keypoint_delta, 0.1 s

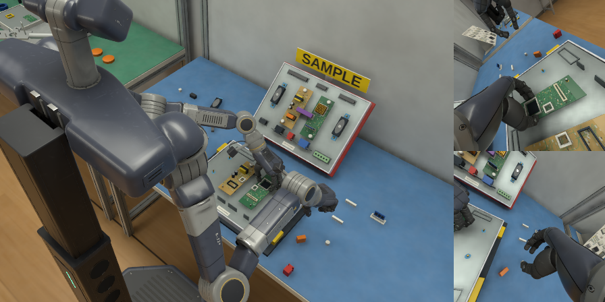R 266 1026 727, 0 100 0, 80 0 60, 25, tips 15 27 124, 24 67 125, 6 67 125, -10 40 66, -21 39 59. L 144 1125 905, 0 100 -2, -78 1 62, 39, tips 13 -18 124, 24 -71 125, 7 -74 125, -10 -43 56, -22 -42 51. Base. Camera 1978, 1 73 68, 100 -1 0

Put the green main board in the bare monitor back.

R499499500501501500501501500t500500501l499500500 L500500500503500497496500503t502499499i500496500m499498500r500502506l501502505 B500500500
